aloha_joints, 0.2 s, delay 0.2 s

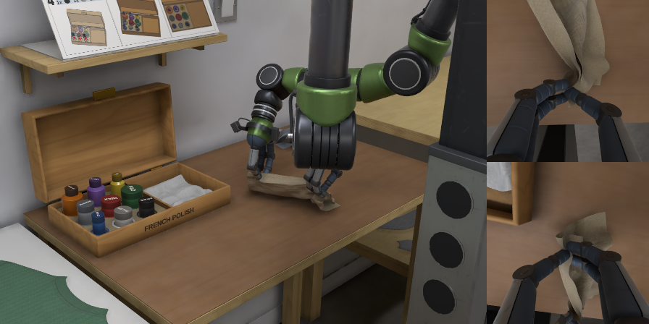R joints -19 13 70 40 -86 83, 490 -5 883, 1 0 -100, 38 -93 1, 0, tips 0 -5 141, 12 6 144, -12 7 144. L joints -45 -12 97 28 -55 118, 328 -60 884, 17 1 -99, -5 -100 -1, 0, tips 0 4 142, 12 -7 144, -12 -5 144. Torso joints 802. Base. Camera -586 964 1527, 70 -60 -39, -64 -76 1
[-0.786, -0.203, 1.698, 0.486, -0.955, 2.064, 0.00, 0.000, 0.004, 0.142, 0.012, -0.007, 0.144, -0.012, -0.005, 0.144, -0.335, 0.229, 1.218, 0.693, -1.496, 1.445, 0.00, 0.000, -0.005, 0.141, 0.012, 0.006, 0.144, -0.012, 0.007, 0.144, 0.802, 0.000, 0.000, 0.000]

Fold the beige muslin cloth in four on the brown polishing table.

[-0.837, -0.175, 1.763, 0.414, -1.021, 2.185, 0.00, 0.000, -0.015, 0.130, 0.012, 0.010, 0.136, -0.012, 0.009, 0.136, -0.260, 0.154, 1.411, 0.689, -1.511, 1.560, 0.00, 0.000, 0.013, 0.130, 0.012, -0.009, 0.136, -0.012, -0.009, 0.136, 0.802, 0.000, 0.000, 0.000]
